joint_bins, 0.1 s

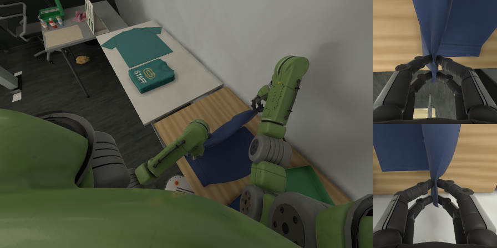R joints 5 10 69 40 112 153 61, 580 -258 248, 6 -6 -100, 67 74 0, 0, tips 18 -8 146, 18 8 147, -18 6 148, -18 -11 146. L joints -40 -53 77 89 61 -149 145, 284 29 147, 0 0 -100, -72 -69 0, 1, tips 18 8 147, 18 -9 147, -18 -8 147, -18 9 146. Torso joints 743. Base. Camera 96 16 792, 46 12 -88, 26 -97 0

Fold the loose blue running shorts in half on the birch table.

125 134 126 125 126 129 130 0 128 128 128 128 128 128 128 128 128 128 128 128 133 128 131 127 131 125 124 0 128 128 128 128 128 128 128 128 128 128 128 128 128 128 128 128
